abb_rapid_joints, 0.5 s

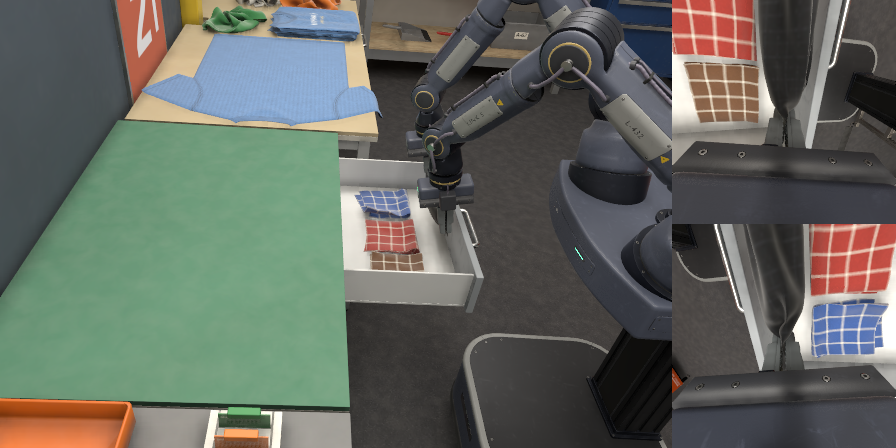R joints -9 51 -36 103 8 38 -111, 401 -304 742, -21 0 -98, 98 0 -21, 4. L joints -37 70 -5 83 -6 48 -48, 396 -97 743, -20 0 -98, -98 0 20, 3. Torso joints 475. Base. Camera 677 822 1443, -4 -79 -61, -100 -1 7
T_ROB_R: MoveAbsJ [-9.4,51.2,-36.1,103.5,8.3,38.0,-111.3], vmax, fine, tool0;
T_ROB_R: g_MoveTo 3.9;
T_ROB_L: MoveAbsJ [-37.4,69.9,-4.8,83.3,-6.3,48.1,-48.0], vmax, fine, tool0;
T_ROB_L: g_MoveTo 3.0;
Set_torso [474.6];
Set_base [0.0,0.0,0.0];

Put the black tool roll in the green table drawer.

T_ROB_R: MoveAbsJ [-3.8,60.4,-33.4,100.7,11.1,32.5,-113.7], vmax, fine, tool0;
T_ROB_R: g_MoveTo 3.7;
T_ROB_L: MoveAbsJ [-35.2,78.9,-4.0,79.6,-6.0,44.4,-48.8], vmax, fine, tool0;
T_ROB_L: g_MoveTo 0.0;
Set_base [-0.1,0.0,0.0];
